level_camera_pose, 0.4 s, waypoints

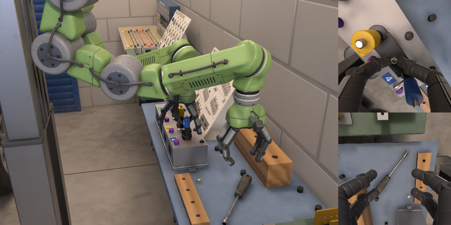R 179 484 809, 0 100 1, -98 0 -19, 55, tips 18 -36 146, 18 35 146, -18 36 146, -18 -36 146. L 34 554 1143, 0 100 0, 88 0 -47, 5, tips 19 9 146, 18 -11 147, -18 -74 147, -18 74 147. Base. Camera 682, -1 41 91, 100 2 0
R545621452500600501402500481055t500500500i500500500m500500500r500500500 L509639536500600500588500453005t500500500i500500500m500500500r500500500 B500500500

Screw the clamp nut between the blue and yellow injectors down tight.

R545621452500600500402500481055m500501500 L509635536500600499587500450000i500502499m500501500r500499500 B500501500
